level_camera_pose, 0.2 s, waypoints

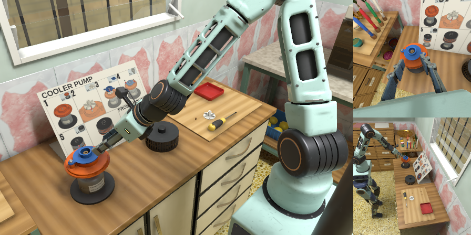R -196 557 637, -66 71 22, 32 0 95, 53. Base. Camera 1637, 2 59 81, 100 -3 0
R451639409434571522532500595053 B500500500

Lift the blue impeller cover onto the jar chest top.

R448641410434571522532500595053
